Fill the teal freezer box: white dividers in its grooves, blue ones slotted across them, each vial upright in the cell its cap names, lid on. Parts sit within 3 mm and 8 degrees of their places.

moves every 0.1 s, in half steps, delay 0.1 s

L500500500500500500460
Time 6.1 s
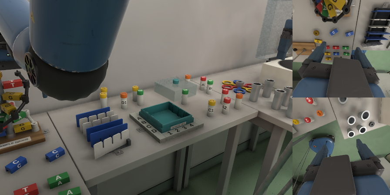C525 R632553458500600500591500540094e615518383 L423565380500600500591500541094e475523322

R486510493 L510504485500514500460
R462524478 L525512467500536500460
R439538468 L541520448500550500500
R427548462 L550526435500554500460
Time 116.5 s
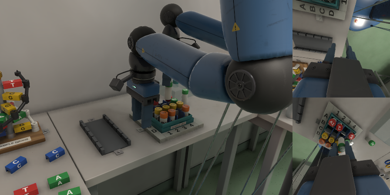C525 R519578446500600500519500598025e594532421 L498588394500600500556500417038e540528327

hold
hold
hold
R500516500
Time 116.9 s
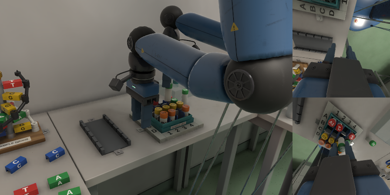C525 R519579446500600500520500598025e594532421 L498588394500600500556500417038e540528327

R498532499
R500544500
R500548500
R500550500
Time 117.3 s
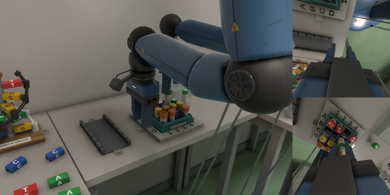C525 R519586446500600500520500598025e595532421 L498588394500600500556500417038e540528327

R500548500500500500500
R501538498
R500526500
R500512500
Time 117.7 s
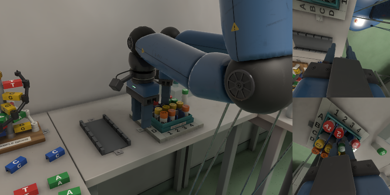C525 R519596446500600500520500598025e595532420 L498588394500600500556500417038e540528327

hold
hold
R500500500500500500513
hold
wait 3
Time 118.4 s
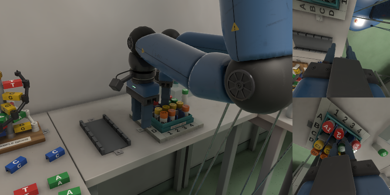C525 R519597446500600500520500598026e595532420 L498588394500600500556500417038e540528327

hold
hold
hold
R502486501500500500537
R506472509500502500500
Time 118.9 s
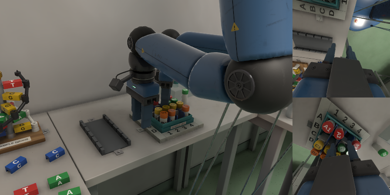C525 R519597446500600500520500598038e595532420 L498588394500600500556500417038e540528327

R527470535500508500500
R546476563500514500500
R559484580500518500500
R562492586500518500500
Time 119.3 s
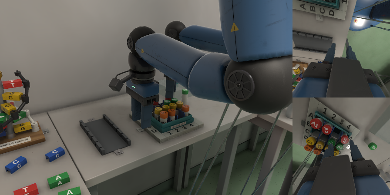C525 R526591456500600500527500596059e598533421 L498588394500600500556500417038e540528327

R564502588501518498500
R561506584501518498500
R552510570501516498500
R537514552501514498500
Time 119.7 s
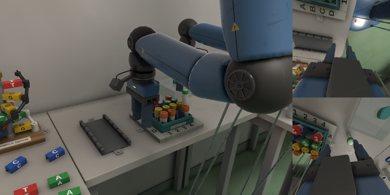C525 R539591474500600500540500592075e601533423 L498588394500600500556500417038e540528327

R521514529
R509512511
hold
hold
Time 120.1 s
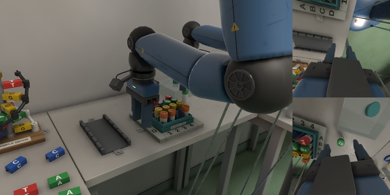C525 R544594480500600500544500590075e601533425 L498588394500600500556500417038e540528327

hold
R498516499500502500460
R498530499500502500460
R498524499500500500460
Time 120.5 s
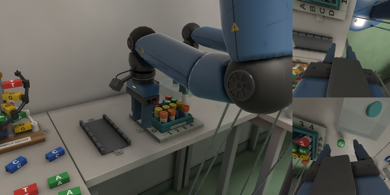C525 R543596480501600500545500589073e601533425 L498588394500600500556500417038e540528327

R500512500500500500460
R500506500500500500460
R500502500500500500463
hold
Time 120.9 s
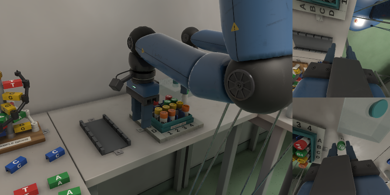C525 R543599480501600500545500590026e601533425 L498588394500600500556500417038e540528327

hold
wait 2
R500462500
R500424500
R501406498500508500500
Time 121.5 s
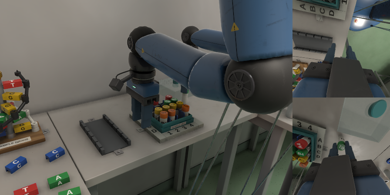C525 R543596480501600500545500590026e601533425 L498588394500600500556500417038e540528327

R497408493500516500500
R472434466500522500500
R445464435498524499500
R430484418498524499500
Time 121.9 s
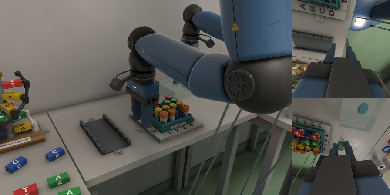C525 R541578477500600501554499584026e600533425 L498588394500600500556500417038e540528327

R425492415499524502500
R426498413499526502500
R428500411499526502500
R425504412499524502500
